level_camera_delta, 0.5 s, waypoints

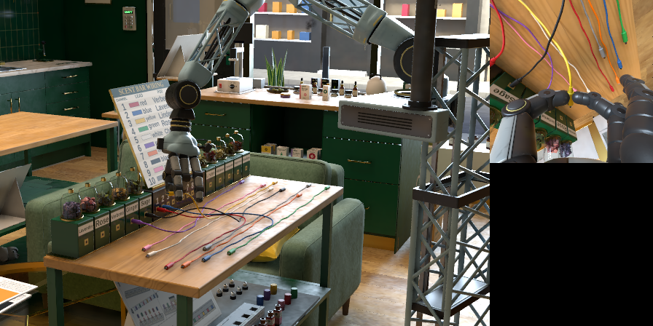R -185 554 2046, -6 97 -24, 46 -19 -87, 3, tips 0 -15 158, 30 95 176, 0 11 160, -30 96 176. Base. Camera 1569, 0 22 98, 100 -2 0

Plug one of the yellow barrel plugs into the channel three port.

R521504575486540492497t500516490i500499500m500475482r500500500 B500500500
